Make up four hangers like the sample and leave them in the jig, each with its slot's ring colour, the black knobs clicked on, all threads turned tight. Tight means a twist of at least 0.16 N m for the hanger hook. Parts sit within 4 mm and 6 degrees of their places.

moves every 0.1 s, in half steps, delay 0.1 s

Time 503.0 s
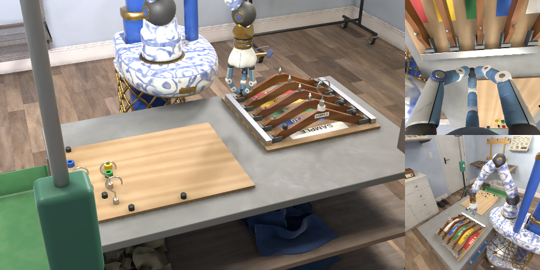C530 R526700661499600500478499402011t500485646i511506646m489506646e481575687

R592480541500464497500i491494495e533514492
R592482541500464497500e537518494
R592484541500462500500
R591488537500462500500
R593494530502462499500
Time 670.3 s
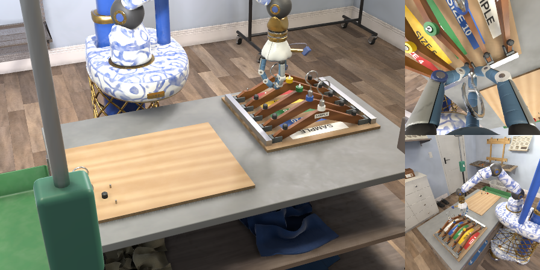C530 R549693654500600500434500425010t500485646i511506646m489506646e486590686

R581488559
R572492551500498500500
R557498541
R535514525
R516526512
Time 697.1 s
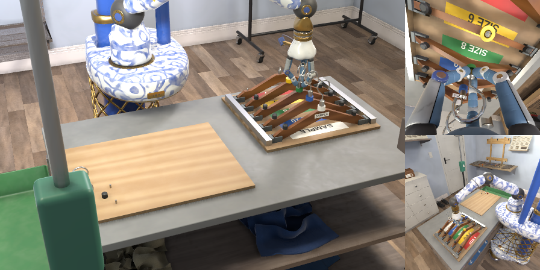C530 R572700670501600499600499504009t500487646i507504645m487509646e496606678

R496500498502610499500
R496502498501610502500i492499497m509487494
R496504498501608502500
R496504498500608500500
R496502498500608500500
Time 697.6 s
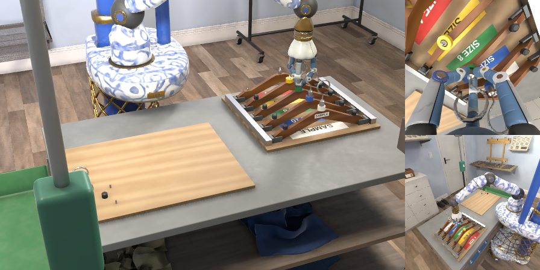C530 R572700670501600499553499415009t500487646i508505646m488509646e498604685

R496502498500608500500
R497502500500608500500
R497502500502608499500
R497502500502608499500
R498500501500608500500
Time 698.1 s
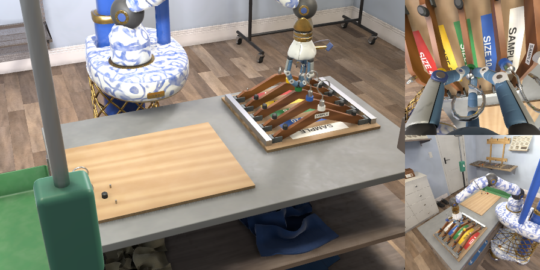C530 R572700670501600499454500411009t500485647i507505646m488508646e500604691

R500500500500608500500
R500500500502608499500
R500500500502604499500t500510495i494498496e503504516
R501500502500580500500
R501502502500552500500
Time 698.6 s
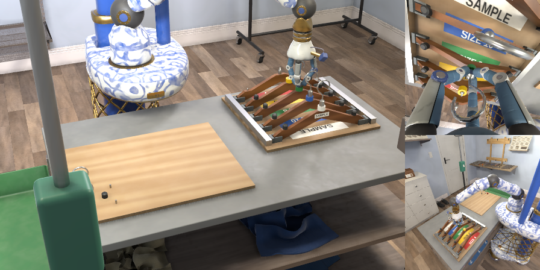C530 R571700670502600499400501494009t500486646i507506646m488508646e501604698

R501502502500526500500
hold
Rt500508496i494497497
hold
Rt500506497i496497497m507492495
R501502502500500500500t500502499i498499499m502497499
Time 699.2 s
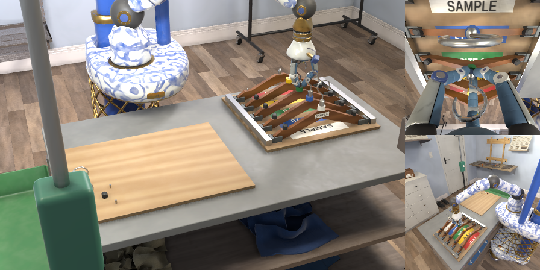C530 R571700670501600499402501519010t500486646i508506646m488509646e502605699

R501502502500502500500t500499500i500501500m499500500
R501500502500500500500t500499500i501501500m498500500
R501500502500488500500t500498500i501501500m498500500
R500500500500450500500t500497500i502501500m498500500
R500500500500412500500i501500499m498500500
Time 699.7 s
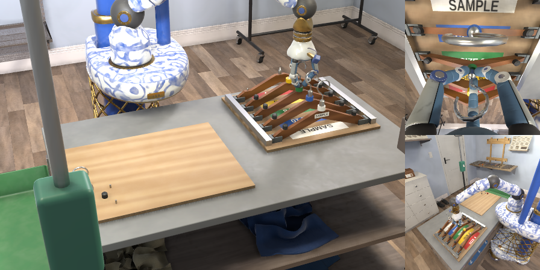C530 R572700670501600499401501511015t500484646i510508646m486511647e502605699

R500500500498394501500t500499500i501500499m499500500
R500498500498392501500i502501500
R500498500500392500500
R499498498500392500500i503501501m500499500
R499498498500392500500i503501500
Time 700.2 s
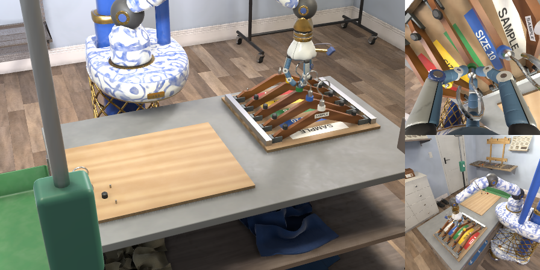C530 R572700670501600499437500422018t500482646i512509646m485510647e500604693

R500500500500392500500m499499500
R500500500500392500500t500499500i502500500
R499498498498392501500
R499498498498392501500
R500500500500392500500
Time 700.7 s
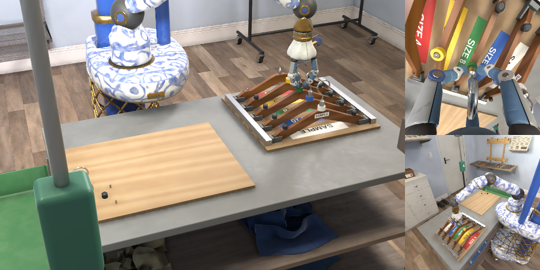C530 R572700670501600498526498404020t500482646i515509646m484509647e498604686

R500500500500392500500
R500500500500394500500
R500500500500394500500
R499498498498392501500
R497498500498392501500
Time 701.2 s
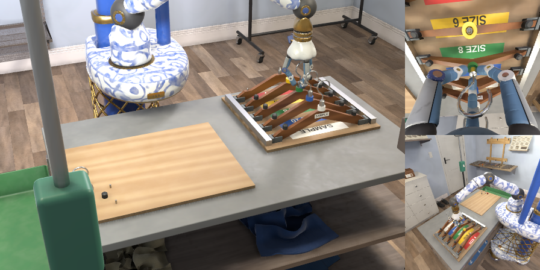C530 R572700670501600499599498484021t500481646i515509646m484509647e497605680

R498500501498392501500i501500500
R500500500498392501500e495514470
R500500500501392502500
R499498498501392502500
R500498500500392500500
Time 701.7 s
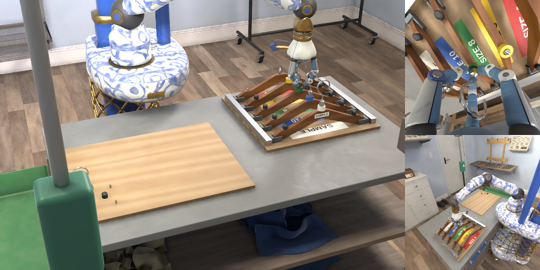C530 R572700670501600499571500570021t500481646i516509646m484509647e495608672

R500498500497392500500
R500500500498392501500
R500500500500392500500
R500500500500392500500
R499500498498394501500
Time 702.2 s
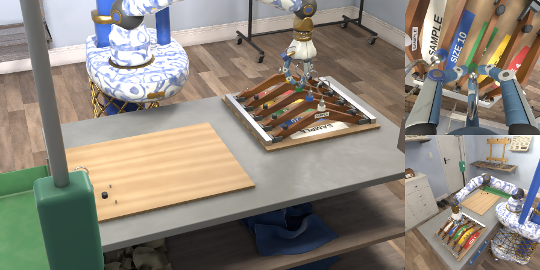C530 R572700670501600499465501594021t500481646i516509646m484509647e494612667

R500500500498392501500
R500498500500392500500
R499498498500396500500
R499500498500416500500
R500500500500440500500
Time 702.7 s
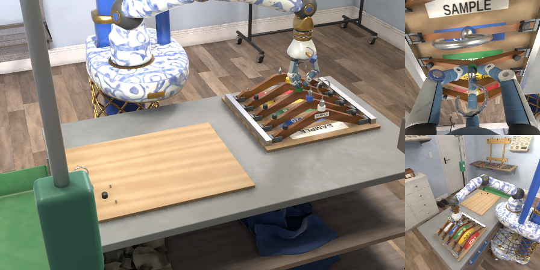C530 R572699670501600499402501521021t500481646i516509646m484509647e493616663

R498500501500468500500
hold
R500498500
hold
Rt500502500i498499500m503498500
Rt500504500i496498500m504497500
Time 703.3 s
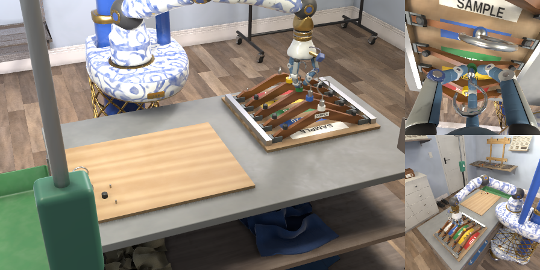C530 R572699670501600499400501500021t500481646i516509646m484509647e493617661

R500500500500498500500m505497500
Rt500504500i496498500m505497499
Rt500499500i496498500m500500499
R500500500500504500500i496498500
R500500500500516500500i496498500
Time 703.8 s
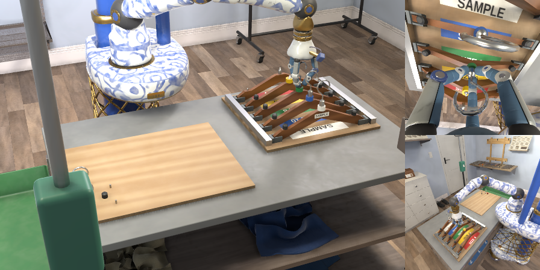C530 R572699670501600499400501500014t500483647i511507647m487508647e493617661

R500500500500552500500t500503499i498499499m503498499e500496503
R500500500500590500500t500507498i495497497m508495497
R500500500500606500500t500508497i493496495m510494495
R501500502500608500500i491496495m509493495
R500500500502608499500t500508496i490496494m508491495
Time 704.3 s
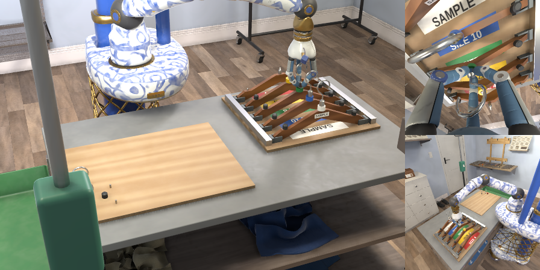C530 R572700670501600499424501564011t500485646i510504646m489509646e494615664

R500500500500608497500i489497494m508490495
R500500500500608500500m507490495
R498500501500608500500m507489495e503490516
R500500500500608500500i490498495
R500500500502608499500
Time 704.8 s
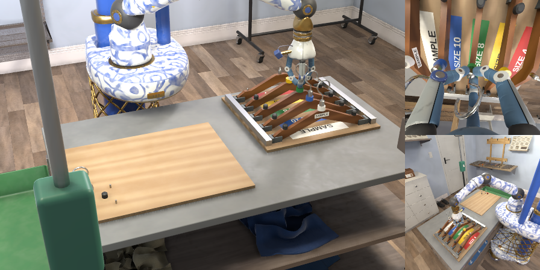C530 R572700670501600498517501599010t500485646i509504645m490509646e494610669

R500500500502608499500
R498500501500608500500
R500500500500608500500
R499500498502608499500i491499496m507488494
R499500498502608499500
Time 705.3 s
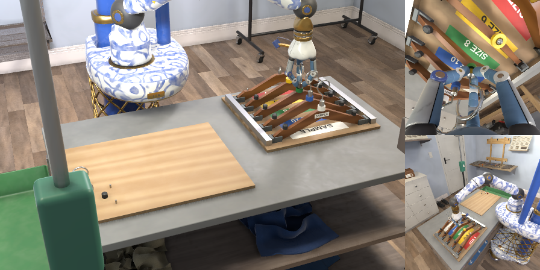C530 R572700670501600498594499535010t500485646i509504645m489509646e496607675

R497500500503608500500
R497502500501610502500m508487493
R496502498500608500500
R496502498500608500500
R496502498500608500500
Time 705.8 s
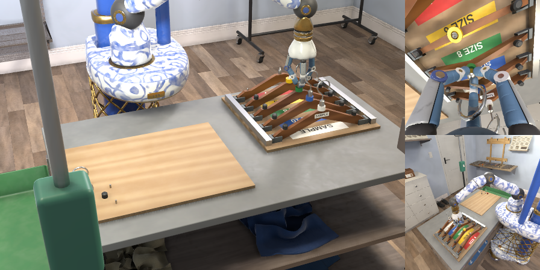C530 R572700670501600499577498437010t500486646i509505645m489509646e497605682

R496502498500608500500i490498495m506486494
R496502498502608499500
R496502498502608499500
R497502500501608502500t501509496i491499496
R497502500501608502500e506500519
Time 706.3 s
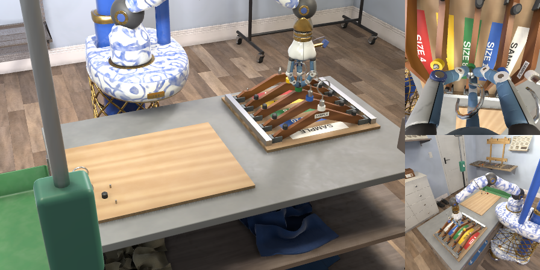C530 R572700670501600499484499401010t500484646i508505645m489508646e499604689

R497502500500608500500t501510496i493498498
R500500500500608500500
R501502502500608500500
R501502502500606500500t501510495i495497497
R501502502500596500500
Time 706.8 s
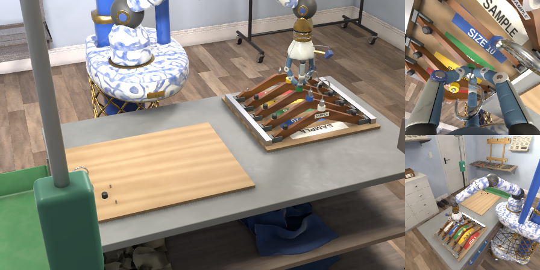C530 R572700670501600499407500464010t500485646i507506646m488507646e501604695

R501502502500558500500
hold
hold
hold
R503502503500500500500t500505498i498498498m504494497
R503502503500502500500t500501500i499500500m501500500
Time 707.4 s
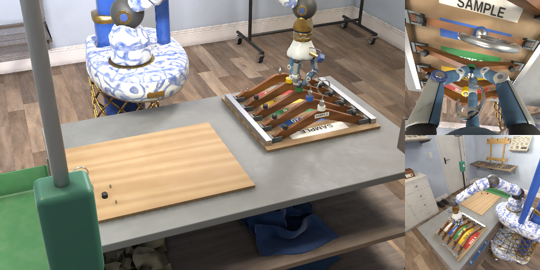C530 R571700670501600499400501499010t500485646i507506645m488508646e502604698

R503500503t500499500i501500500m499500500
R501498502502496499500t500498500i501501500m498500500
R503496503t500497500i502501500m498500500
R501494504500492500500t500497500i502501500m497500500
R501496504497454500500t500493500i510504500m493502500
